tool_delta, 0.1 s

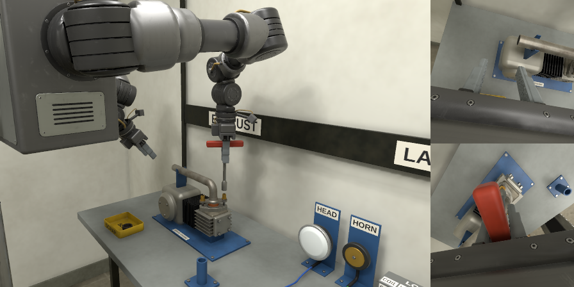R 35 268 971, 0 100 0, 10 0 -100, 20. L -245 294 1119, 49 77 41, 64 0 -77, 48. Camera 561, 0 22 98, 100 -1 0

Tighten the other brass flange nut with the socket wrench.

R500494505496500500480 L500500500
